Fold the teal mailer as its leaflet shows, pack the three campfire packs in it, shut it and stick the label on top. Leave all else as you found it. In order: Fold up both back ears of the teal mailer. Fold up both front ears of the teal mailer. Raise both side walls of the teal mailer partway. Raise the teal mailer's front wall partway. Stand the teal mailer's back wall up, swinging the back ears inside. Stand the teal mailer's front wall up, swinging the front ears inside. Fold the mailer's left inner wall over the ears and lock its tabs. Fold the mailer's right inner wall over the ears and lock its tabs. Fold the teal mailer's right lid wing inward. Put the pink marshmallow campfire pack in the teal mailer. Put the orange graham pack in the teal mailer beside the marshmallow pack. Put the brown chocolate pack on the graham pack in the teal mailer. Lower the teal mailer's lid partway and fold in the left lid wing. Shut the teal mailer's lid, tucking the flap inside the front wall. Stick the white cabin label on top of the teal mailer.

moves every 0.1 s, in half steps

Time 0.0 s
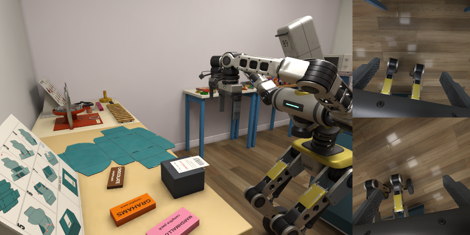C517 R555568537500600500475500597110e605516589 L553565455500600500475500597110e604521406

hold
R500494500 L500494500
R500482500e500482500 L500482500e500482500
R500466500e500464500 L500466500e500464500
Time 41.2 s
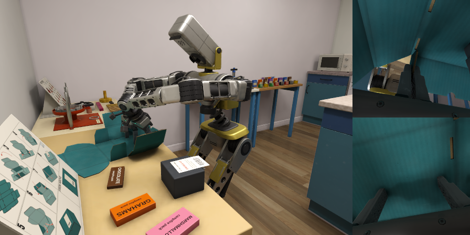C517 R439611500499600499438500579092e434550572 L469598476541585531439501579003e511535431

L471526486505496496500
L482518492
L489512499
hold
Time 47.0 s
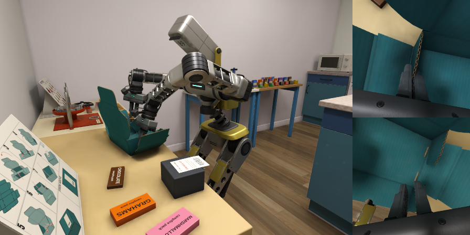C517 R440582514479598498405480523014e435536585 L456603465468592476440500580002e515515433

R500492548504432521500
R501492547505432519500
R500498544507436520500
R500512532505452516500
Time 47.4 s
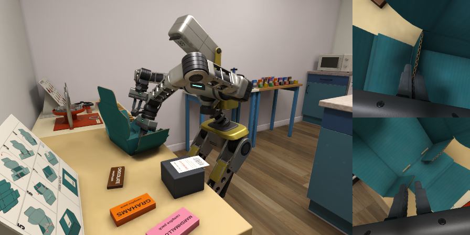C517 R441580524468594488409466475014e441537600 L456603465468592476440500580002e515515433

R500524521502470508500
R500520509502486504500
hold
hold
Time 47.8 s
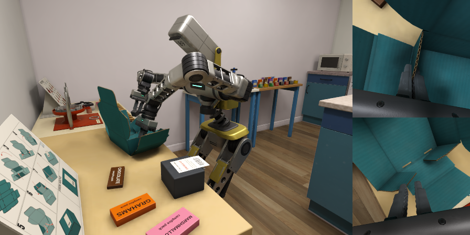C517 R441584527465592485416462462014e443539605 L456603465468592476440500580002e515515433

hold
R498502499
hold
R502508501 L509522505503500495500
R504518505e503500506 L507520504498500503500
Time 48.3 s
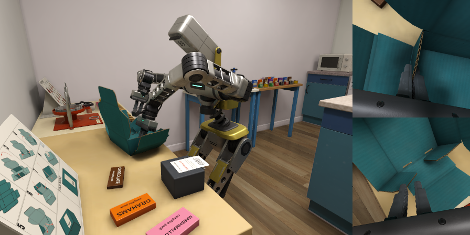C517 R441585527465593485415462462014e443539605 L456603465467591475440500580002e515515433

R503522506e505498507 L505518503493500508500
R499514502e502502501 L502514501492500509500
R494508494e498504496 L500510500494500506500
R486502488
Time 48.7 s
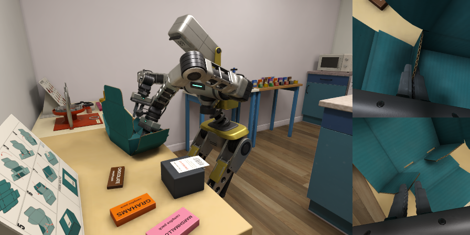C517 R441587527465593485415462462014e443540605 L457604466461587470440500580002e514514436

R477504480 L498506499500498500500
R466506471
R461512467 L498506499500500500500
R461518464
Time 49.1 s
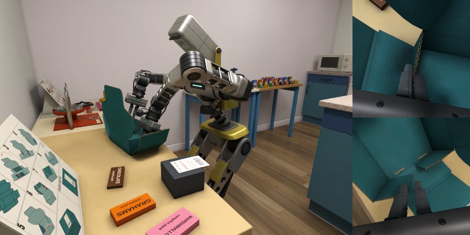C517 R434588521465593485415462462014e441540601 L457604466460587470440500580002e514514436

R462526465
R465534469
R471538474
R478538478
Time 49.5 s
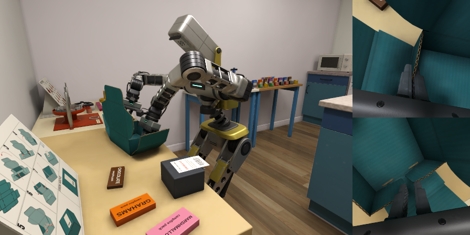C517 R426593514465592485416462462014e438542595 L457604466460587470440500580002e514514436

R487538486
R497532494 L497504498
R500530500
hold
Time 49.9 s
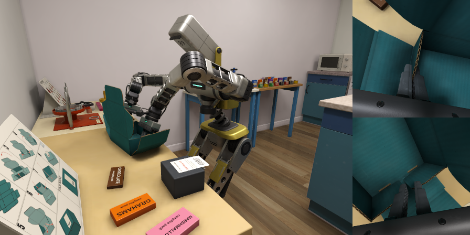C517 R426595513464592485416461462014e438543593 L457604466460587470440500580002e514514436

R498526499
hold
hold
L497504498500500500540
L497498498501500498540
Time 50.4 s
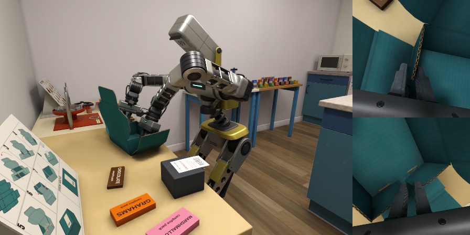C517 R426595513464592485416462462014e438543593 L457604466461587470440500580032e514514436

L498466499506500497528
L502426501516500493500
L510398503529500485500
L520386502542502478500
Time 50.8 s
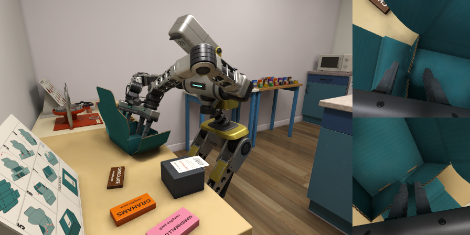C517 R426595513464592485416461462014e438543593 L459587466467593484439492579045e522508430

L537396487552504481500
L555418467555506488500
L574458443554508498500e633548408
L583492427550508510500
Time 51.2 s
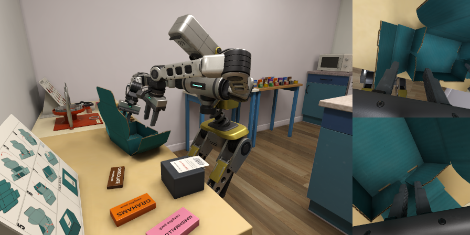C517 R426595513464592485416461462014e438543593 L469573460473595518442469575045e545512412

L582522420548506516500
L569542422548504520500
L544570431547504527500
L517588445544502532500
